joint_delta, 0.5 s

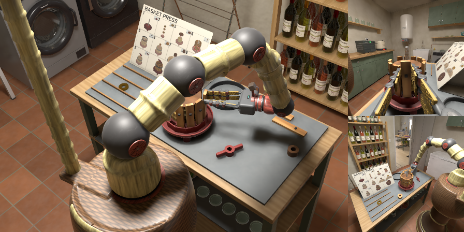R joints 25 64 18 75 54 100 17, 551 0 192, -21 98 -7, 98 21 3, 29. Torso joints 408. Base. Camera -533 -540 1315, 59 39 -71, 49 -87 -7

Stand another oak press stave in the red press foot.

R491498500500493475521491 B500500500
